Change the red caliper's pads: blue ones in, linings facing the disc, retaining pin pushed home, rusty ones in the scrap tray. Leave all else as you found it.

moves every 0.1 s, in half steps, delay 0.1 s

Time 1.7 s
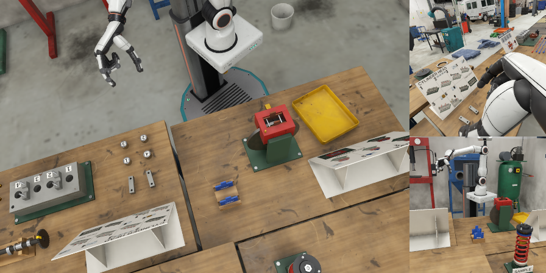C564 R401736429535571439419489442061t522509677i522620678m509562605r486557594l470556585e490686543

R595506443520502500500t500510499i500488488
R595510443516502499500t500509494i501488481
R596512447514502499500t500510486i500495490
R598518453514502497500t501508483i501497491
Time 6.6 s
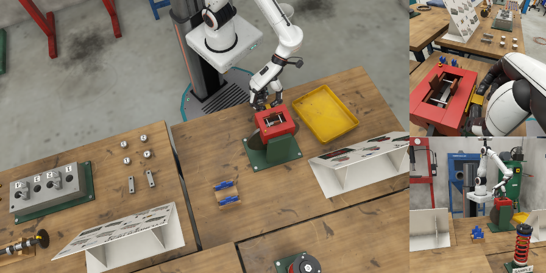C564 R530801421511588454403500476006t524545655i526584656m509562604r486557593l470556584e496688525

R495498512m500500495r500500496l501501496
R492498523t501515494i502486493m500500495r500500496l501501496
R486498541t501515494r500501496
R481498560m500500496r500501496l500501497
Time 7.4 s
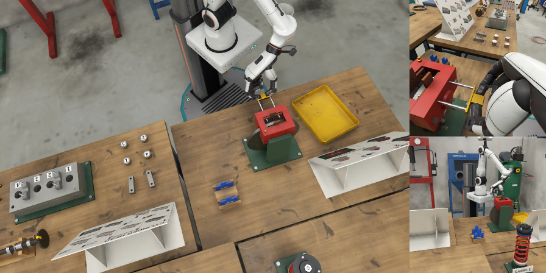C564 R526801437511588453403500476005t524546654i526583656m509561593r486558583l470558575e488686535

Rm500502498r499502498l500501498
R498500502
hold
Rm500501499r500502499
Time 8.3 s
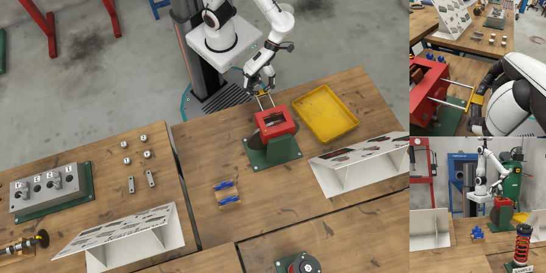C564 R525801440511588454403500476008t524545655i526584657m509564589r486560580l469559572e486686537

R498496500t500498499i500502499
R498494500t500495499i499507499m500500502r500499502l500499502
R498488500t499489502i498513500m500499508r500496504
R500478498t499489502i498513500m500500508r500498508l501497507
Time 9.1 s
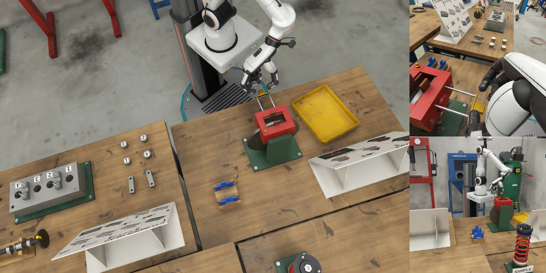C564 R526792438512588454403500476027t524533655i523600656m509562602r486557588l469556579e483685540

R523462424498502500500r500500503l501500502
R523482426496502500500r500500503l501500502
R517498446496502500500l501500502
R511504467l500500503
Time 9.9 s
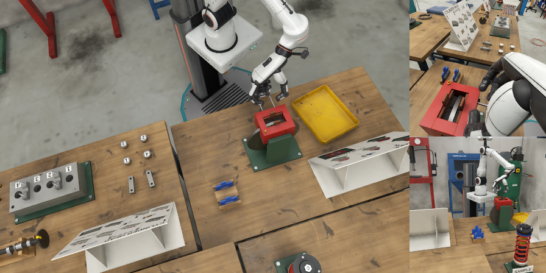C564 R532784418511587452402500478026t524533654i524600656m509562606r486557594l469555585e493687529

R501504492t500507500i500496500
R504512482
R505520469i500496500
R507524463i500496500
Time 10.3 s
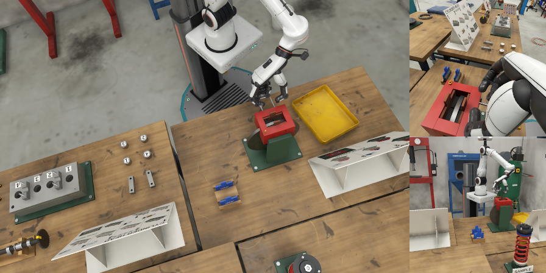C564 R532785416511587452402500478020t524538654i524597656m509562606r486557594l469555585e494687527

R505528467i500496500
R504524476t501501500i501496500
R501518488t501502500i501496500
R500510498t500503500i500496500
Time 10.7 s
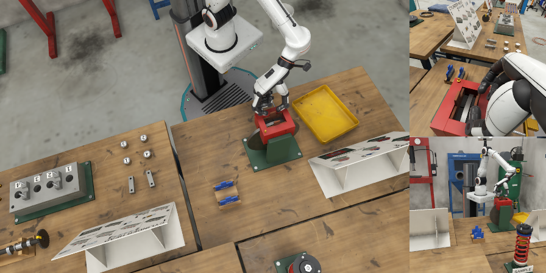C564 R534791408511587452402500478015t524541654i525592656m509562606r486557594l469555585e500689520

R498504502t500503500i500496500
Rt500503500i500496500
Rt500503500i500496500
Rt500498500i501496500
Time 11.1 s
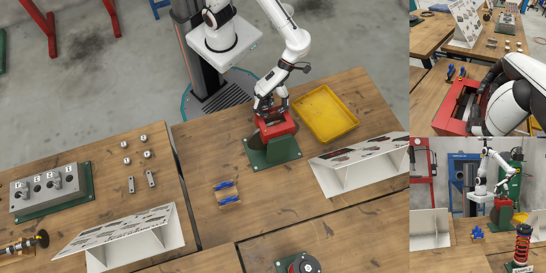C564 R534793408511587452402500478010t524543655i525588656m509562606r486557594l469555585e500689520

Ri500499500
Rt501505498i501496498m500500498r500500498l501501498
Rt501511496i501491495m500499495r500500496l501501496
Rt501515494i502487493r500500496
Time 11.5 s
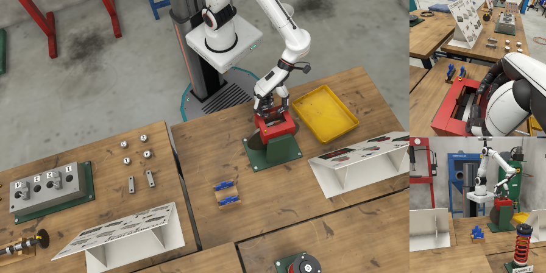C564 R534793408511587452402500478008t525544654i525586656m509562604r486557593l470556584e500689520

Rm500500495r500500496l501501496
Rt502514495i503487494m500500495r500500496l501501496
Rr500500496
Rm500500496r500501496l500501497
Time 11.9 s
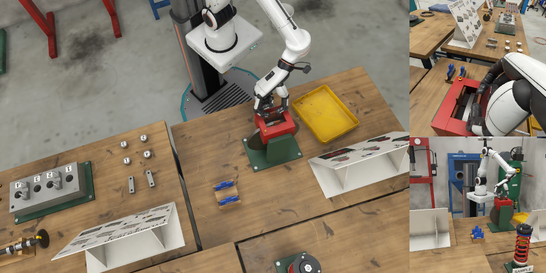C564 R534793408511587452402500478006t525546654i526585656m509561597r486557587l470557578e500689520

Rm500500496r499501496l500501497
hold
Ri501486493m500501496r499501496l500501497
hold
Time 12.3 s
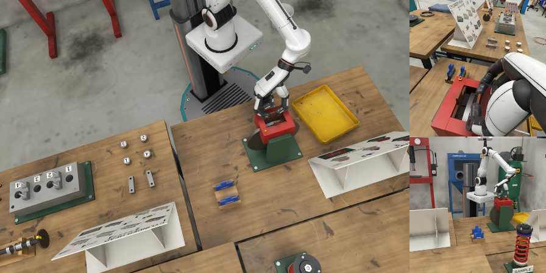C564 R534793408511587452402500478006t525546654i526585656m509561593r486558583l470558575e500689520

hold
R498492502m500502498r500502498l500501499
R498482502
R498462500
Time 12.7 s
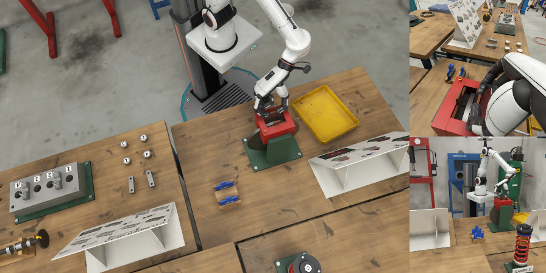C564 R534791408511587452402500478007t525546654i525585656m509564589r486560580l469560573e499689520

R498442500
R498420502
R498408504
R503412512
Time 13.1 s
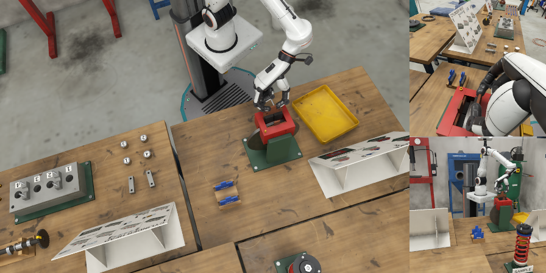C564 R534778408511587452402500478007t525546654i525585656m509564589r486560580l469560573e496688524

R512428523
R526454544
R542482564500498500500
R556512583
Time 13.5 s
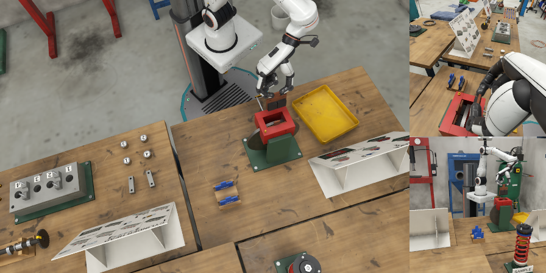C564 R540765417511587452403500478007t525546654i525585656m509564589r486560580l469560573e492686530

R563534593500496500500
R569550592500492500500
R570560584502490500500
R569574576502490498500
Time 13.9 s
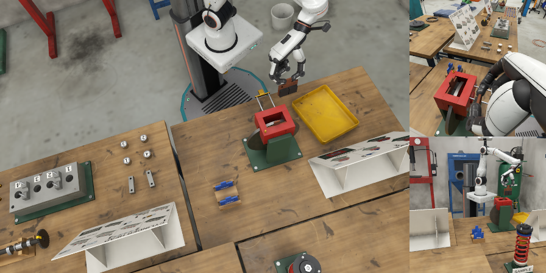C564 R555775436513587452404499473007t525546654i525585656m509564589r486560580l469560573e495687532

R566582566502488498500
R565590556502486498500
R565596552504486500500
R563598546504486500500
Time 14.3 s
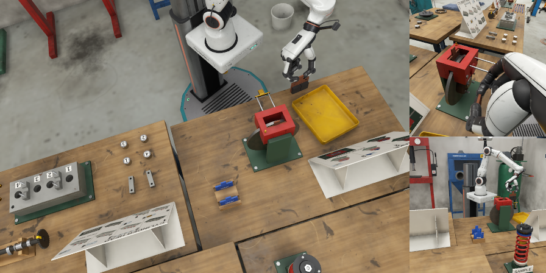C564 R570795449516587453406499465007t525546654i525585656m509564589r486560580l469560573e507689530

R558600545502486498500
R556602545502486498500
R554600543504488498500
R550594540504490498500
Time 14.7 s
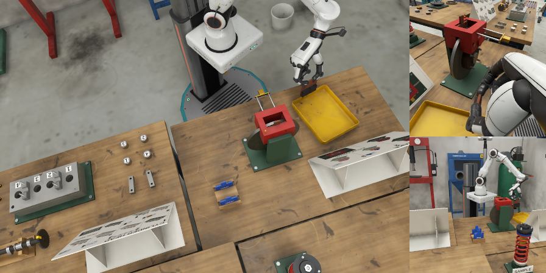C564 R582814457520587454409499458007t525546654i525585656m509564589r486560580l469560573e519694528

R541582534502492498500
R527564528502492498500
R514540517
R505518508
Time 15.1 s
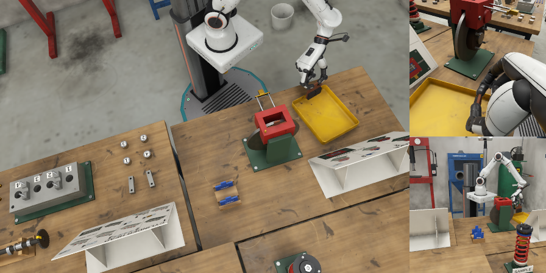C564 R590831464522587455411499454007t525546654i525585656m509564589r486560580l469560573e534703528

hold
hold
hold
R498512500
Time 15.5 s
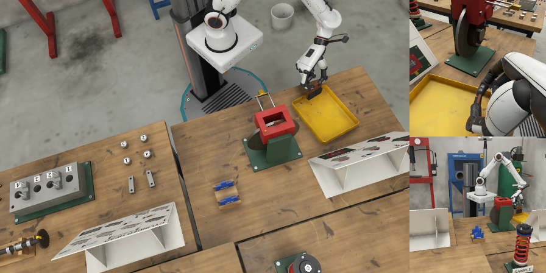C564 R591832464523587456412500453007t525546654i525585656m509564589r486560580l469560573e534703528

R498530500
R498546500
R498550498
R505538488504500500500
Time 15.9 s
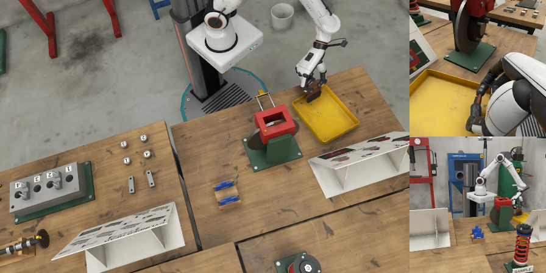C564 R591842464523587456411500453007t525546654i525585656m509564589r486560580l469560573e540708526

R512518473506500501500
R520508458508498503500
R523512448511498505500
R525520445511500505500
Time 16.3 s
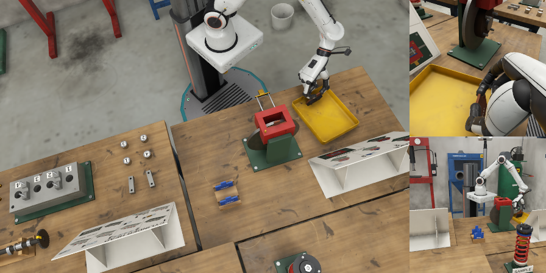C564 R595845458521589460412500453007t526545654i525585656m509564589r486560580l469560573e543710523

R523528448511500505500
R520536454511500505500t500514494i503487495r500501500
R517544462510500503500
R510548477508498503500
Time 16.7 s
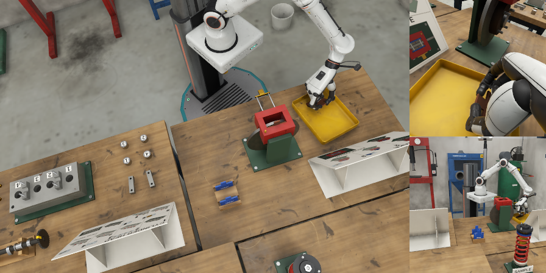C564 R600854447516594469411500454007t525546654i527585656m509564589r486561580l469560573e549721513

R503548488508498503500
R500540496506500503500
R498524500504500502500
R496510502
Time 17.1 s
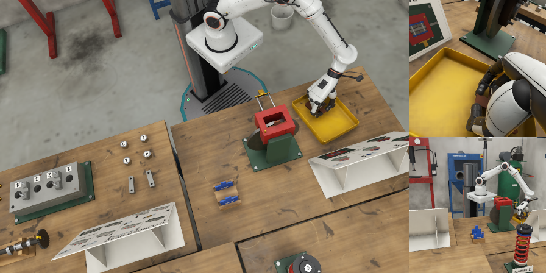C564 R601862445513596474411499454007t524546654i527585657m509564589r486561580l469560573e553727510

hold
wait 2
Rt501507497i500493497
Rt501500500i500499500
R498496500t500499500i500501500
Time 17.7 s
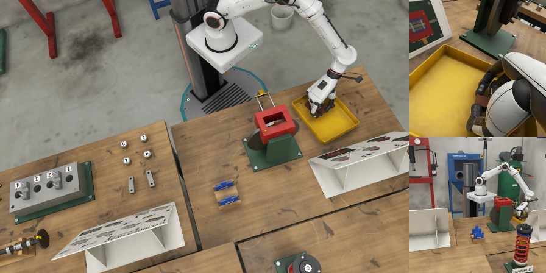C564 R601863445513596474411500454008t524545654i526585657m509564589r486561580l469560573e553728510

R498494500t500499500i500502500
Rt500499499i500502499
R498492500t500498499i500502499
R498486500t500492500i499509499m500499506r500499502l501497503
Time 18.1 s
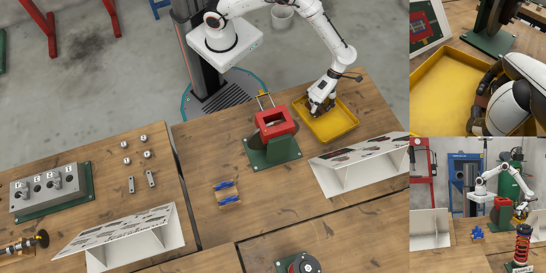C564 R601862445513596474411500453011t524543654i526588657m509564589r486561580l469560573e553727510

R498474498t499488502i497513500m500499508r500497509l500498504
R494452499498502500500t500492501m500499508r500499507l501497507
R486428495498504498500i498505500m499500508r500499504l501499504
R475406492496506498500m499499507r500500503
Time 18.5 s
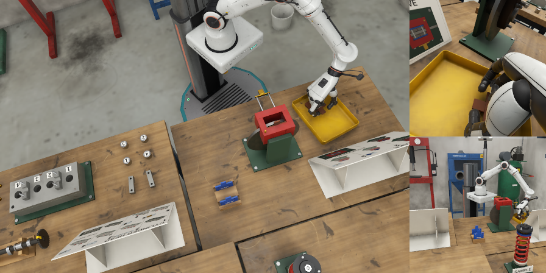C564 R600857445513596473411500454027t523533655i524600656m509563597r486558587l469557577e551724511

R465394487494508501500m500499506l500500502
R458388484494510499500r500500503
R452386480494510499500r500500503l500500502
R448386479492510501500r500500503l501500502
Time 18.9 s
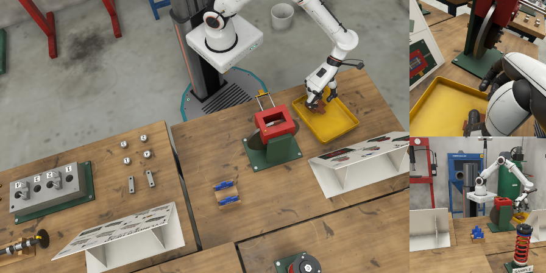C564 R593831442514594469409500459027t524533655i523601656m509561605r486558590l469556581e536707515

R446388477492512501500l501500502
R441390473492512499500r500499502l500500502
R437396468492510499500l500499502
R428406462492510499500
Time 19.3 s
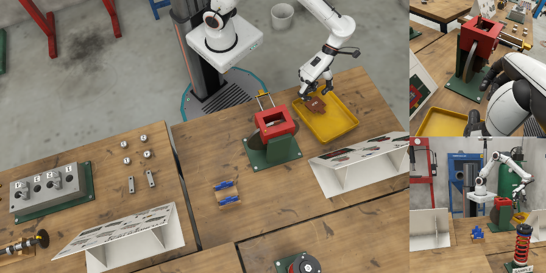C564 R581807436513592463406499466027t524533655i523601656m509561605r486558593l469556583e521697519

R420416455492512499500
R411430446490510499500
R404442441490510499500
R402456439492510499500
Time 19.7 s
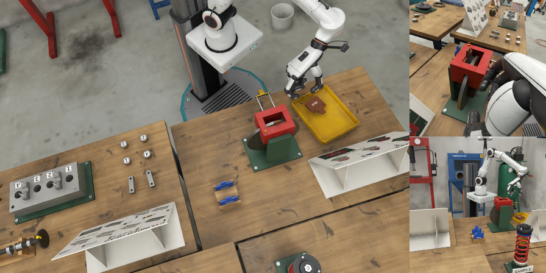C564 R563790425512589457404500472027t524533655i523601656m509561605r486557594l469555585e508691521

R398468435492508499500
R402480437492506501500
R412488444494506501500
R436496460496506500500
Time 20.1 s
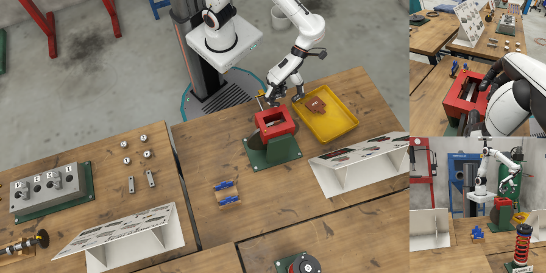C564 R542784412512587452403500476027t524533655i523601656m509561605r486557594l469555585e499689522

R462500475496504500500
R481502490496502500500
R494500499
hold
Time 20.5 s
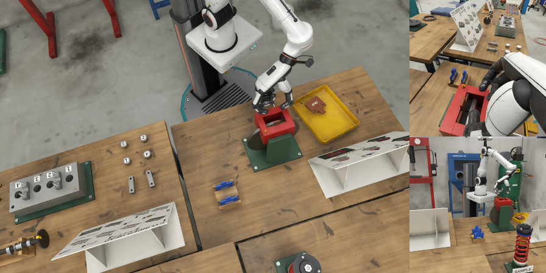C564 R535784407512586451402501478027t524533655i523601656m509561605r486557594l469555585e498688522

hold
R501506492t500505500i500497500
R502512482t500507500i500495500
R505520469
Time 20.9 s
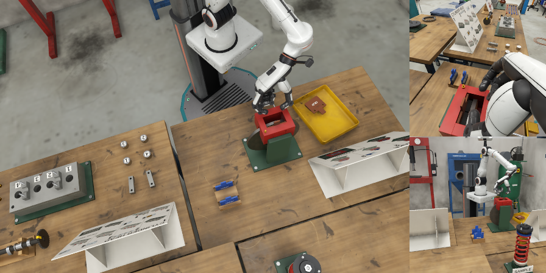C564 R535785406511586450402500478023t524535655i524599656m509561605r486557594l469555585e499689520

R505524463i500495500
R505526465i500495500
R504524478t501501500i501495500
R501516490t501502500i501495500
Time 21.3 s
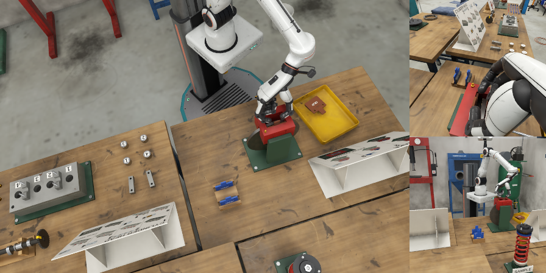C564 R537790399511586451402500479016t524540655i524594656m509561605r486557594l469555585e503691515

R498510496t500503500i500495500
R498504500t500503500i500495500
Rt500503500i501495500
Rt500503500i501495500
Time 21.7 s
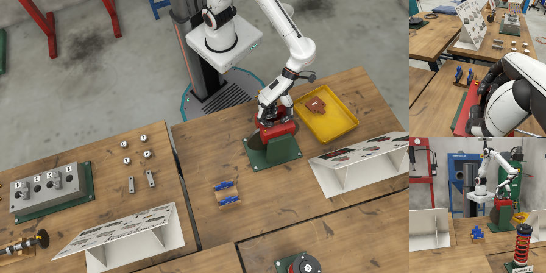C564 R537793397511586450402500478010t524543655i525587657m509561605r486557594l469555585e504692513

Rt500501499i500498499
Rt501506496i501493496m500500497r500500497l501501497
Rt501512494i502489493m500500495r500500496l501501496
Rt501513494i502487493r500500496
Rt501514495i502486494m500500495r500500496l501501496
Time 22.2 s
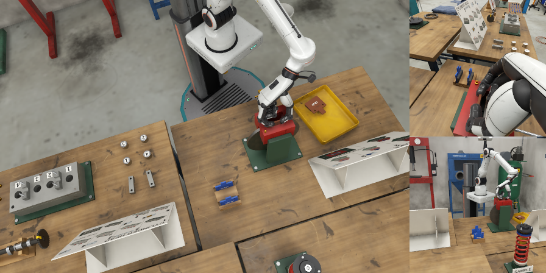C564 R537793397511586450402500478007t524545654i525585656m509562601r486557591l470556581e504692513

Rm500500496r500500496
Rt502514495m500500496r500500496l501501497
R498496502m500500496r499501496l500501497
R498496504i503486493m500500496r499501496l500501497
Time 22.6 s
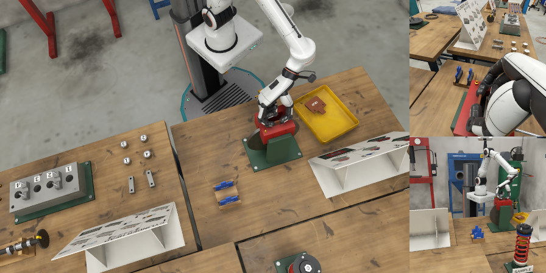C564 R537793397511586450402500478007t524545654i525585656m509562596r486557586l470557577e504692513

Rm500500496r500501496l500501497
R498496502m500501496r500501497l500501497
hold
Rm500502498r499502498
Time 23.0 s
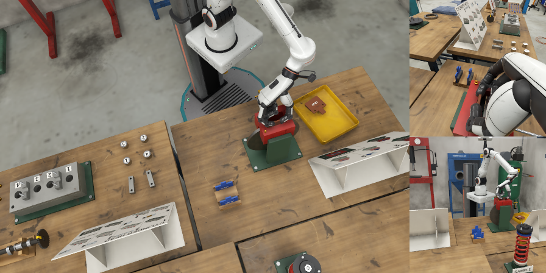C564 R537792398511586450402500479007t524545654i526585657m509562591r486558582l470559574e504692513

R498492502
R498486502
R498472502r500502499
R498452502
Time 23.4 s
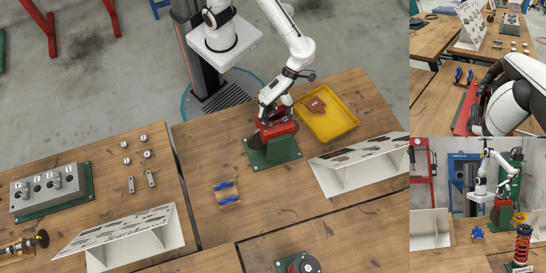C564 R537791398511586450402500479007t524545654i526585657m509564589r486560580l469559573e503692514

R498428502
R498410502
R504410504
R515416507
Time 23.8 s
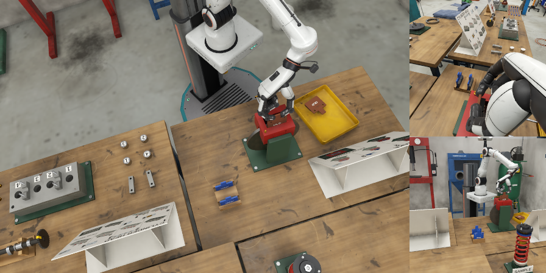C564 R537775398511586450402500478007t524545654i526585657m509564589r486561580l469559573e500690519

R537438513500498500500
R566462520
R591492528500498500500
R607516532500496500500
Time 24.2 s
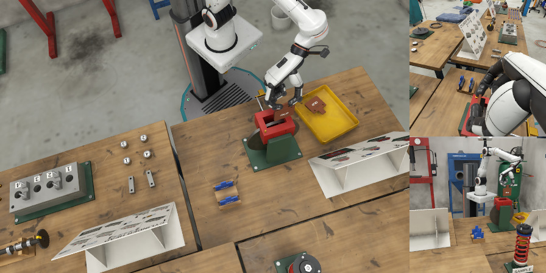C564 R545764400512586451403500477007t524545654i526585657m509564589r486561580l469559573e501690519

R614534536500494500500
R610548536500492500500
R601560533500490498500
R595572531500490498500
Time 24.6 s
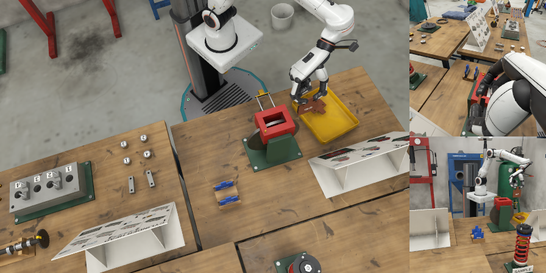C564 R570771407512586451403499474007t524545654i526585657m509564589r486561580l469559573e514695515

R585580528500490498500
R579590525500490498500
R570596522500488496500
R566604522502488498500
